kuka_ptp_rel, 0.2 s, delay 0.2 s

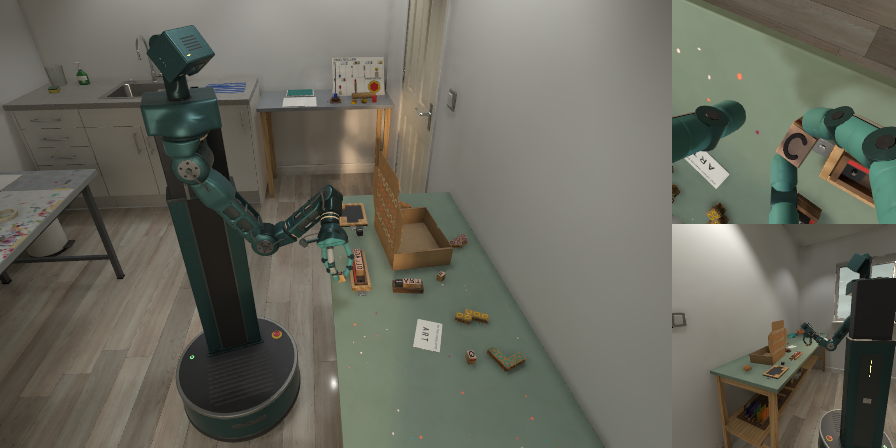R joints -77 26 105 -73 -112 -110, 328 363 113, 44 4 -90, -78 50 -37, 37, tips 0 -36 152, 20 11 156, -19 11 155. Torso joints 605. Base. Camera 1223 49 929, -79 27 -55, 33 94 -1

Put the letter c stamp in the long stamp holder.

PTP_REL {A1 -2.58, A2 3.79, A3 -8.73, A4 0.55, A5 0.39, A6 2.85}
GRIP(22.4)
